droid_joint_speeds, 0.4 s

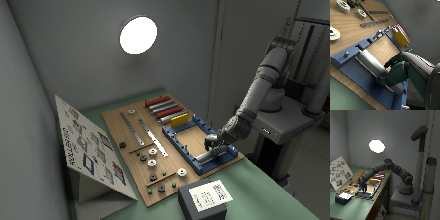R joints -34 42 -11 90 -25 66 128, 481 100 38, -1 5 -100, 1 -100 -5, 15, tips 13 20 104, 13 58 105, 6 37 53. Torso joints 475. Base. Camera 902 542 647, -37 -74 -55, -88 47 -4

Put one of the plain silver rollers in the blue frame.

[0.00, -0.06, 0.00, 0.00, 0.00, 0.05, -0.03, 0.74, 0.000, -0.016, 0.002, 0.000, 0.016, 0.002, 0.000, 0.000, 0.000, 0.000, 0.000, 0.000, 0.000]
